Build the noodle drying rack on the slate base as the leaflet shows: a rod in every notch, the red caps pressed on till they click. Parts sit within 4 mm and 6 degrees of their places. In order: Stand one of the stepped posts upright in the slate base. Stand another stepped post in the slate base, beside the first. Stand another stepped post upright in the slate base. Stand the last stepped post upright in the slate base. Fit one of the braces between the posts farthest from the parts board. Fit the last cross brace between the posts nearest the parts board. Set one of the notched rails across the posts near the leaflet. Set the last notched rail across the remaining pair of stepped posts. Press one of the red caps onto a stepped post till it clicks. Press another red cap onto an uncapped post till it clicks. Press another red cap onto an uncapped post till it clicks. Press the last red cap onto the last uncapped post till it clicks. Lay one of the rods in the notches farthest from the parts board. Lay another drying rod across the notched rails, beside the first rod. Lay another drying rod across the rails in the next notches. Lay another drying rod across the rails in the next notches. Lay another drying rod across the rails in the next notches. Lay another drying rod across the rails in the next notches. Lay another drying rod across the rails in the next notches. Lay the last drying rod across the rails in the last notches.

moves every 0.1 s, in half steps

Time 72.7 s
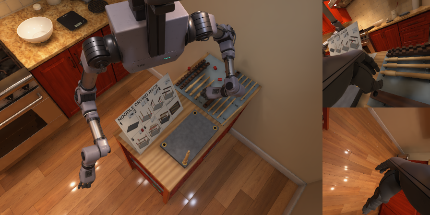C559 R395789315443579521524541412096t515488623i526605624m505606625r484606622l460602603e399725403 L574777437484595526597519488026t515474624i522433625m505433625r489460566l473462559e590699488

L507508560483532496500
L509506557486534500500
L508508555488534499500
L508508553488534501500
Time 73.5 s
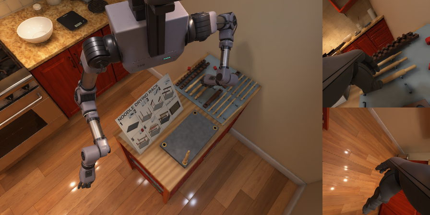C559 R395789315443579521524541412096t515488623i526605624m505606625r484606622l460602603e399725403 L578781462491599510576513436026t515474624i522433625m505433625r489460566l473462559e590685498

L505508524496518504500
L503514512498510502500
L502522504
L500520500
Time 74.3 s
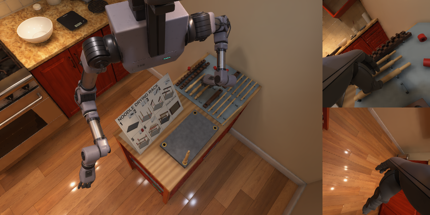C559 R395789315443579521524541412096t515488623i526605624m505606625r484606622l460602603e399725403 L579786464490599510571514431026t515474624i522433625m505433625r489460566l473462559e583691500

L502516500i500501500m500501500
L500520498t501493499i500504499m500504499r500500499l500500499
L500522498t500498501i500501500m500501500r500501500l500500501
L500526500t500497499i500502499m500503499r500500499l500500499
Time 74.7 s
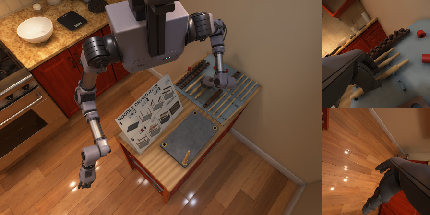C559 R395789315443579521524541412096t515488623i526605624m505606625r484606622l460602603e399725403 L579790464490599510571514431019t515470624i522436625m505436625r489460566l473463559e578697499

L500524500t500493498i500504499m500504498r500500498l500500498
L500514500t500501500i500499500m500499500r500499500l500499500
Li500498501r500500501l500500501
Lt500505502
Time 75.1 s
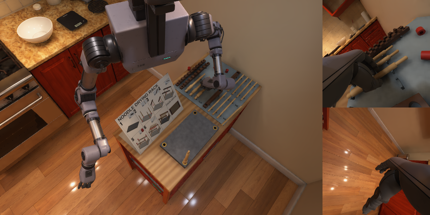C559 R395789315443579521524541412096t515488623i526605624m505606625r484606622l460602603e399725403 L579793464490599510571514431018t515469624i522436625m505436625r489460565l473462559e575701498

hold
Lt500499500i500501500m500501500
Lt500494500i500505500m500504500
Lt500493500
Li500505500m500504500
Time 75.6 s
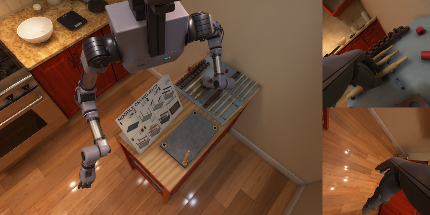C559 R395789315443579521524541412096t515488623i526605624m505606625r484606622l460602603e399725403 L579793464490599510571514431014t515467625i522439626m505438625r489460566l473462560e575701498

Lt500499500i500501500m500505500
Lt500494498i500503499m500502499
Lt502483494i499508497m500506497r500500498l500500498
Lt503473488i499513495m500510494r500500497
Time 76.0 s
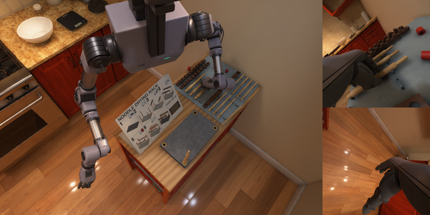C559 R395789315443579521524541412096t515488623i526605624m505606625r484606622l460602603e399725403 L579793464490599510571514431011t515466624i522440625m505439625r489460565l473462559e575700498

L500498500t503472488i499514495m500512494l500500497
L500482500r500500497
L500468500i499515494r500500497l500500498
L502470500500496498500t504474489l500500498
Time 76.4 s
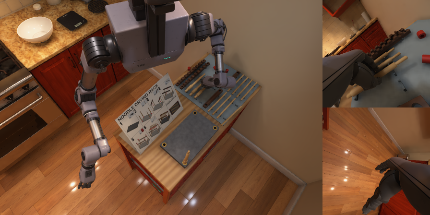C559 R395789315443579521524541412096t515488623i526605624m505606625r484606622l460602603e399725403 L579788464491599510572514431010t514464624i522440625m505439625r489460561l473462556e578697499

L498478496502492498500m500513494r500500497l500500498
L491482489506482497500
L486484480507472495500i499514495r500499497l500499498
L480482470509468495500
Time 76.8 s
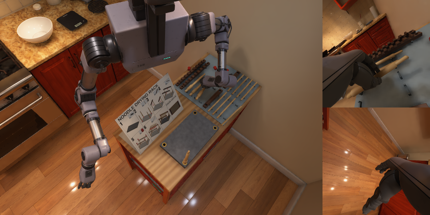C559 R395789315443579521524541412096t515488623i526605624m505606625r484606622l460602603e399725403 L577784461492599513582514445010t515465624i522440625m505440625r488459558l473462554e584691499

L476478463512466497500
L471478459514466498500m500512494r500499499l500499498
L469476455514466498500
L466476452516466500500
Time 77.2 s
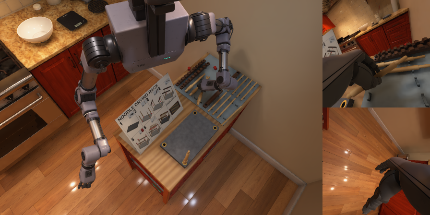C559 R395789315443579521524541412096t515488623i526605624m505606625r484606622l460602603e399725403 L570779451490597521594516469010t515465624i522440625m505440625r488458557l472461552e586692496

L468476449516466502500r500499499l500499499
L468478447516466502500
L466478448518468502500
L463476444521468504500
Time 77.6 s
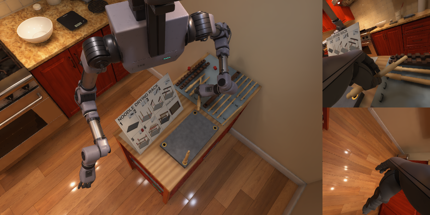C559 R395789315443579521524541412096t515488623i526605624m505606625r484606622l460602603e399725403 L563774442483594530598519493010t515465624i522440625m505440625r488457556l472460551e584699493

L463478444521468506500
L465478442521470508500
L463478440521470508500
L463480442521470508500
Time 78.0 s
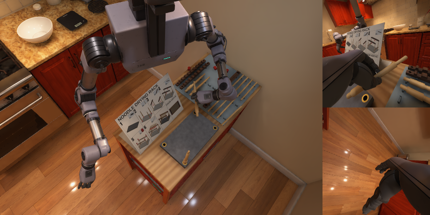C559 R395789315442579521524541412096t515488623i526605624m505606625r484606622l460602603e399725403 L553769427469586541595523523010t515465624i522440625m505440625r488457556l472460551e579708486

L465480442521470510500
L465480440521472512500
L465482440523472511500
L463484440523472511500
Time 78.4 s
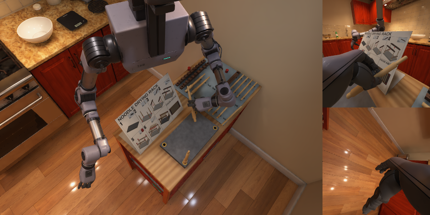C559 R395789315442579521524541412096t515488623i526605624m505606625r484606622l460602603e399725403 L545764415453575547585524546010t515465624i522440625m505440625r488457556l472460551e573717478

L463484440523474511500
L461484438524474513500
L461486438522474516500
L461488438522474516500
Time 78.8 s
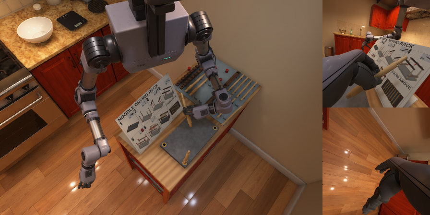C559 R395789315442579521524541412096t515488623i526605624m505606625r484606622l460602603e399725403 L535760401436560548571522566010t515465624i522440625m505440625r488457556l472460551e564724470

L460488436524476515500
L460488436524478517500
L458490436524478519500
L456492435525480521500
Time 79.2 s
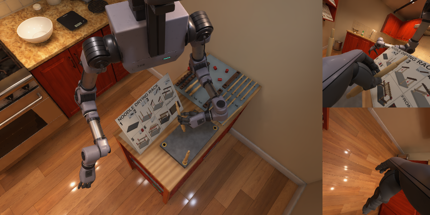C559 R395789315442579521524541412096t515488623i526605624m505606625r484606622l460602603e399725403 L526757387422541546557517581010t515465624i522440625m505440625r488457556l472460551e554730460

L456494433525482521500
L454494431525484521500
L452496433525488523500
L452500433525492525500
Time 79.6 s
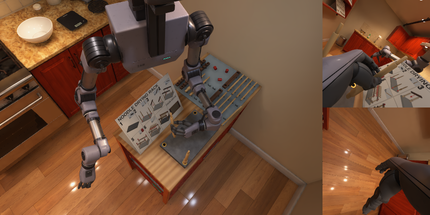C559 R395789315442579521524541412096t515488623i526605624m505606625r484606622l460602603e399725403 L515755372412517544546509588010t515465624i522440625m505440625r488457556l472460551e543733447

L454502435525494523500
L461504444520496518500
L471506461514498513500
L479512472507498507500
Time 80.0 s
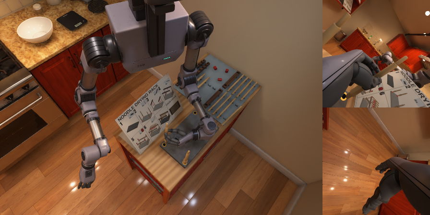C559 R395789315442579521524541412096t515488623i526605624m505606625r484606622l460602603e399725403 L507756361410499543543503590010t515465624i522440625m505440625r488457556l472460551e536733435

L481518478
L488522487
L498522496500500498500
L502516500t505474489i499515494
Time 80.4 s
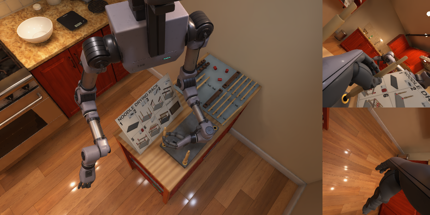C559 R395789315443579521524541412096t515488623i526605624m505606625r484606622l460602603e399725403 L505760358410499543543503590010t515465624i522440625m505440625r488457556l472460551e535733431

hold
hold
hold
L498502500
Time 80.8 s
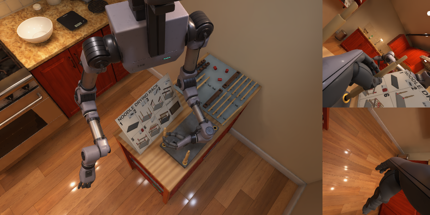C559 R395789315443579521524541412096t515488623i526605624m505606625r484606622l460602603e399725403 L505761358410499543543502590010t515465624i522440625m505440624r488457556l472460551e536733430

L498506500
L500506500
L500506500
L500508500
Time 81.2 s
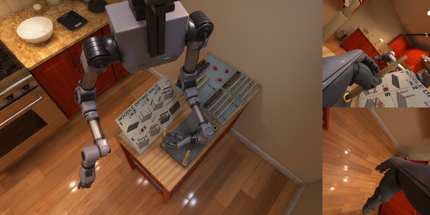C559 R395789315443579521524541412096t515488623i526605624m505606625r484606622l460602603e399725403 L505762358410499543543502590010t515465624i522440625m505440624r488457556l472460551e536733430

L500510500
hold
hold
hold
L498514500
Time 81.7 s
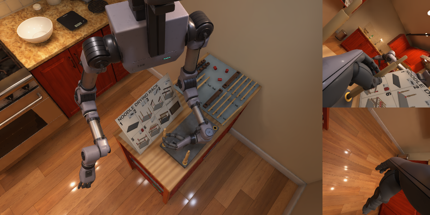C559 R395789315443579521524541412096t515488623i526605624m505606625r484606622l460602603e399725403 L505763358410499543543502590010t515465624i522440625m505440624r488457556l472460551e536733429

L498526500
L500524500
L500516500
L500508500
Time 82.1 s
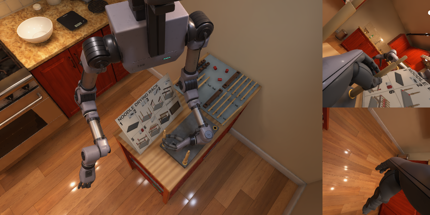C559 R395789315443579521524541412096t515488623i526605624m505606625r484606622l460602603e399725403 L505768358410499543543503590010t516465624i522440625m505440624r488457556l472460551e537732427

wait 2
Lt502480493i499512496m500509496
L500504502t501493498i500504499m500503499
Lt500501500i500499500m500499500
hold
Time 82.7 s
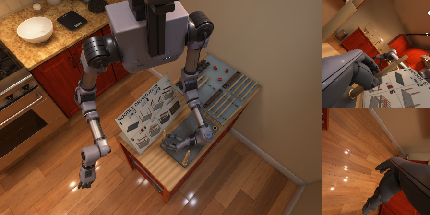C559 R395789315443579521524541412096t515488623i526605624m505606625r484606622l460602603e399725403 L505768358410499543543503590012t516466624i522439626m505439625r488457556l472460551e537732427

Li500499500m500499500
Lt499500500i500499500m500499500
Lt500502500i500497500m500497500
Lt499507500i501494500m500494500r500501503l500501502
Li500496500r500502506l501502505
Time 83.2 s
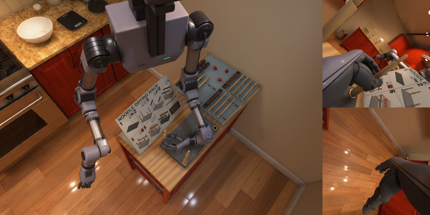C559 R395789315443579521524541412096t515488623i526605624m505606625r484606622l460602603e399725403 L505768358410499543543502590022t516471624i522434625m505434625r488458557l472461552e537732427

Lm500497500r500503507l501503506
L502500500t500501500m500500501r500501506l500502505
L515500492r500500504l500500504
L529500487m500501500r500500503
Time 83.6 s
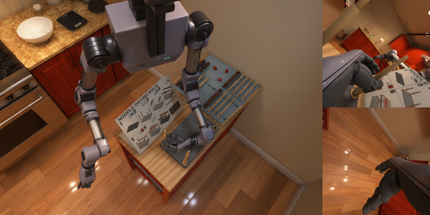C559 R395789315443579521524541412096t515488623i526605624m505606625r484606622l460602603e399725403 L507768357410499543543502590026t515473624i522433626m505433626r489460565l473463558e538732426

L533498488496500496500
L530498499491500491500l500500501
L536496516484500484500
L546494535479502476500
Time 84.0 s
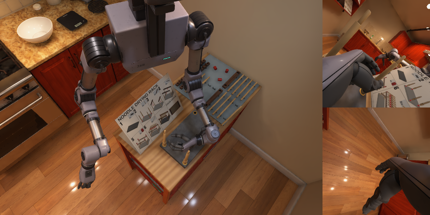C559 R395789315443579521524541412096t515488623i526605624m505606625r484606622l460602603e399725403 L515768359410512542543507590025t515473624i522433626m505433625r489460566l473462559e543732427

L549492555477506474500
L548492569475510477500
L547494579475516479500
L548494583476520481500
